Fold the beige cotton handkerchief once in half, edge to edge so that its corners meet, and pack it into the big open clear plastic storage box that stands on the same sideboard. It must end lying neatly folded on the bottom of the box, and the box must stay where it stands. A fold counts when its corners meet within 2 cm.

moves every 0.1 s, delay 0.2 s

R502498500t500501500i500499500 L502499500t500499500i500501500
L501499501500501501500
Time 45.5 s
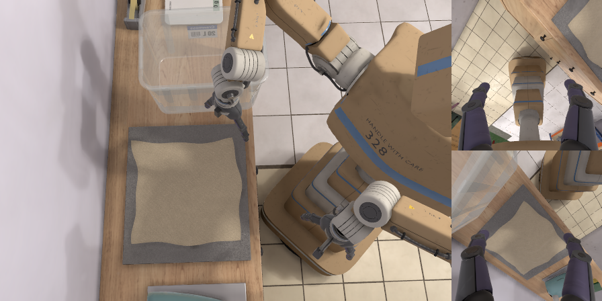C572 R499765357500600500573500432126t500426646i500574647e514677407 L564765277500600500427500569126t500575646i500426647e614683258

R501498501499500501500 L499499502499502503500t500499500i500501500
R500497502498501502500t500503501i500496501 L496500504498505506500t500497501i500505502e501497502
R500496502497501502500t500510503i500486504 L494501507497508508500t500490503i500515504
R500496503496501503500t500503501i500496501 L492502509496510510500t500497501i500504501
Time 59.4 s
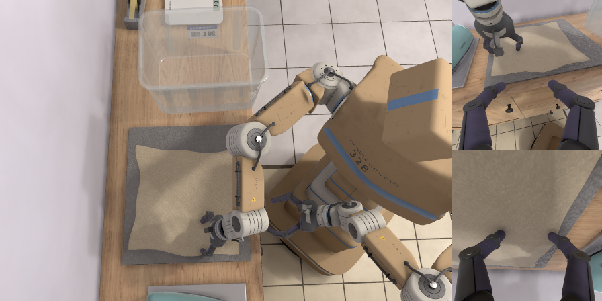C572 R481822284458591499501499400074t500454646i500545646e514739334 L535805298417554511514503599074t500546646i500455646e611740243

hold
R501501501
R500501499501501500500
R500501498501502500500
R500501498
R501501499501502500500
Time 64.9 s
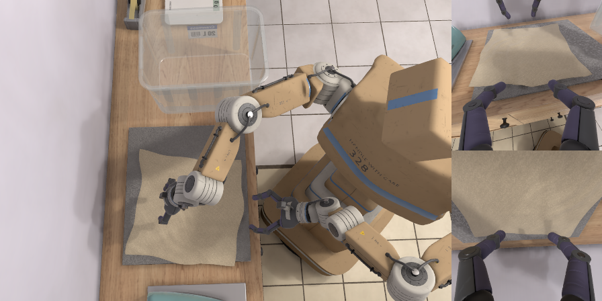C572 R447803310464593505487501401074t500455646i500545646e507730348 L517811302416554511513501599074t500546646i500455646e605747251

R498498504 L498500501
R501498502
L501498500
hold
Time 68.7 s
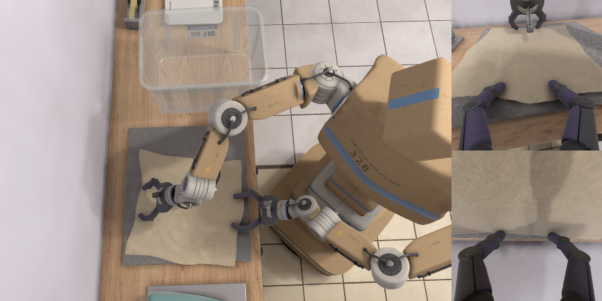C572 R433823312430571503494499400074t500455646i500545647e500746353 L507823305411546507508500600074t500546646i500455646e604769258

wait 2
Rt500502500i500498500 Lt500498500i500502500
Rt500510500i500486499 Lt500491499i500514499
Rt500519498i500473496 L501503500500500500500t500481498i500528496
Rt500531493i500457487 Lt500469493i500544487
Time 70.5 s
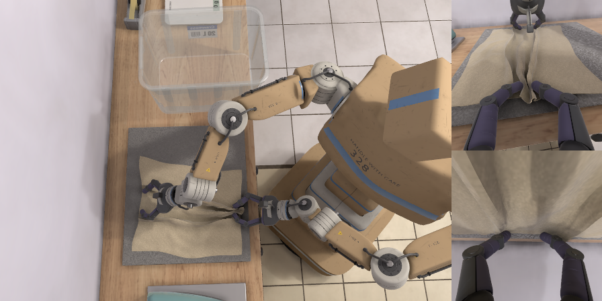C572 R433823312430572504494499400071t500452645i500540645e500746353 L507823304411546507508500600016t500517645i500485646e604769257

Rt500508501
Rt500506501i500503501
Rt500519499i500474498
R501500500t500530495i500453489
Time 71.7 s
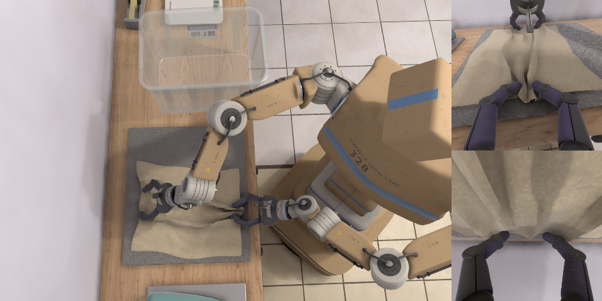C572 R433822312430571504494500400062t500458646i500536646e500746353 L507823305411545507508500600017t500517645i500484646e604769257

Rt500499500
Rt500501500
Rt500495499i500509500
Ri500510500
Ri500510500
Ri500508501
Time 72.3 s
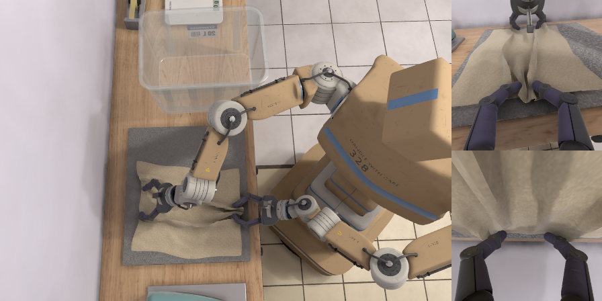C572 R433823312430572504494499400071t500453646i500541646e500746353 L507823305411545507508500600017t500517645i500484646e604769257

Rt500500501i500507501
R502500502t500504500i500495500
R502500503t500510500i500485499
R502500504t500517499i500474497
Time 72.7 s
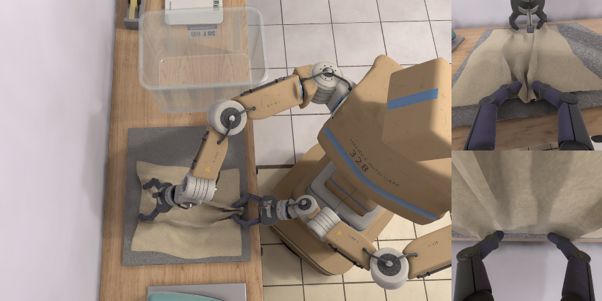C572 R433823312430572503494499400077t500452646i500545647e500746354 L507823305411545507508500600017t500517645i500484646e604769257

R502500505t500520497i500470494
R502500504t500516498i500482496
R501500504t500507500i500497501
R501499504t500498502i500509504
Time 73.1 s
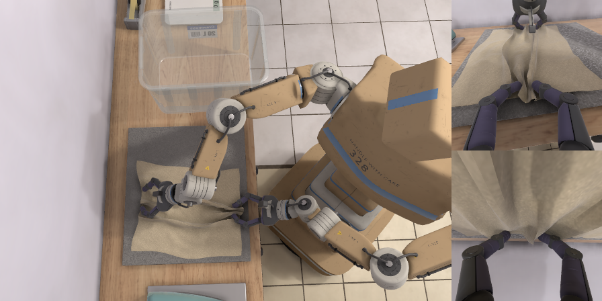C572 R433823313430572504494500400031t500470644i500518643e499746355 L507823305411545507508500600017t500517645i500484646e604769257

R502499504t500497502i500508504
R502499504t500498502i500504502
R502500505t500499501
R501500505
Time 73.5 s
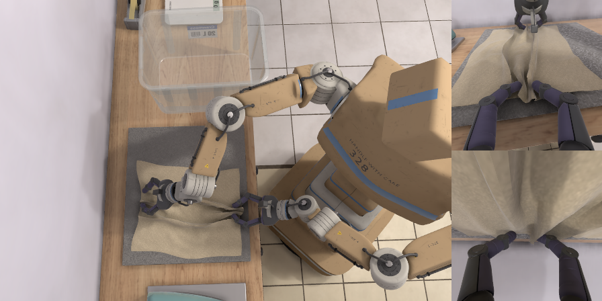C572 R433823315430572504494500400033t500473645i500522646e499745356 L507823305411545507508500600017t500517645i500484646e604769257

R501500505i500499500
R501500506
R502500506
R502500505
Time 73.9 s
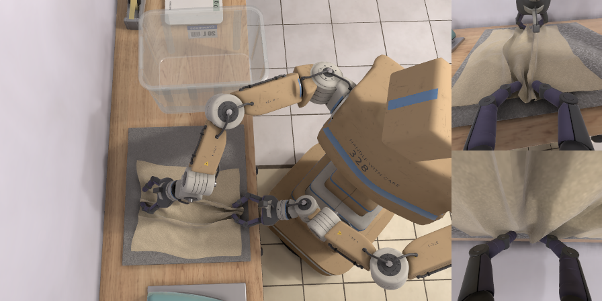C572 R434823316430572503494499400033t500474645i500523646e498745358 L507823305411545507508500600017t500517645i500484646e604769257

R501500505
R501500505
R502500506
R502500506
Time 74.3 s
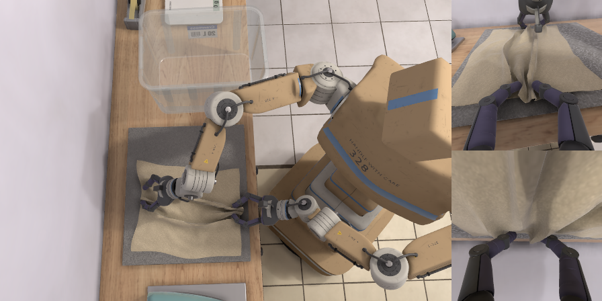C572 R434823317430572503494499400032t500474645i500523646e498745360 L507823305411545507508500600017t500517645i500484646e604769257

R501500505
hold
hold
R502499502 L502499500
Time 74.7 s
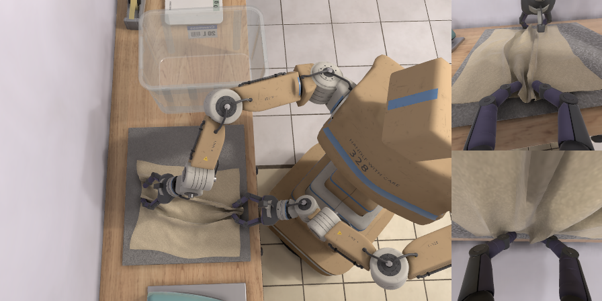C572 R434823319430572503494499400032t500474645i500523646e497745361 L507823305411545507508500600017t500517645i500484646e604769257

R502492502t500499500 L502494500
R503484500i500501500 L502488500t500504501i500496501
R512476491500498498500t500506499i500491498 L507482498t500506501i500493501e500488494
R523473480500496495500t500513497i500482494 L513481495t500506500i500493500e501482490
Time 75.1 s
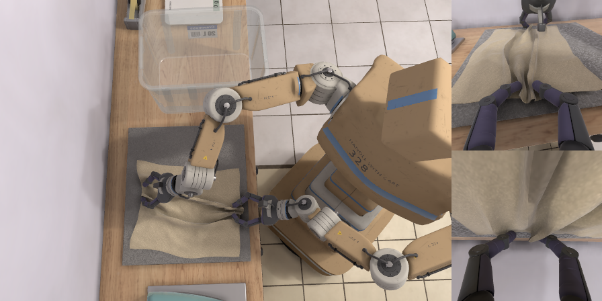C572 R434820319430572504494500400033t500473645i500523646e497743362 L507821305411546507508500600019t500519646i500483646e604768257

R532480471501494494500t500503501i500498501 L516485492t500509500i500490500e503484488
R538491466501492493500t500501502i500502503 L516489492500500499500t500505500i500495500
R541497464501491493500t500499501i500502502 L515492492t500509500i500490500
R540500466501491494500t500508497i500488496 L514493493500501498500t500505500i500494500
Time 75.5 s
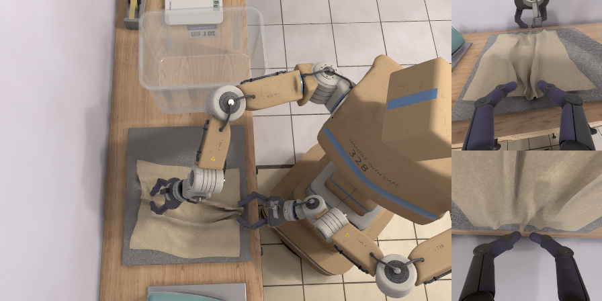C572 R448812305438578497505500400020t500480646i500516646e500737357 L513815301412546507508500600039t500528646i500473646e605761251

R541501465501491494500t500503499i500497499 L513494494500501498500t500510500i500490500
R541503466501491494500t500509497i500488495e513498476 L513494494499500498500t500505500i500495500
R535509471500492495500t500500502i500501503 L511495494499500498500t500511500i500488500
R528514477500493496500t500500502i500501503 L509496496500501498500
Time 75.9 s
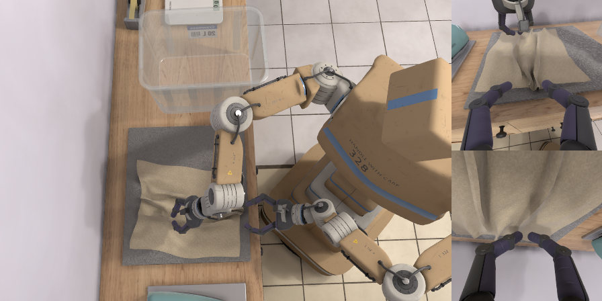C572 R464814292445583491517501401006t500486644i500509644e504737347 L518813299413548507508500600056t500537646i500464647e608759246

R517517488500496497500t500500502i500502503 L505498498
R507516496t500503501i500497501
R501509501t500504500i500495500
R501502501t500505500
